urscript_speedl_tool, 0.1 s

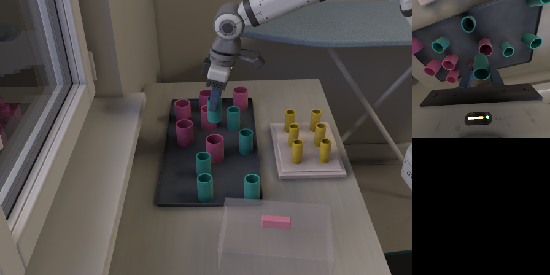R -1 651 1093, -18 98 4, -21 0 -98, 37. Camera 821, -2 57 82, 100 4 0

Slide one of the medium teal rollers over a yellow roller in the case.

speedl(in_tool([0.197, -0.143, -0.042, 0.11, 0.02, 0.30]), a=5)
rq_move(179)
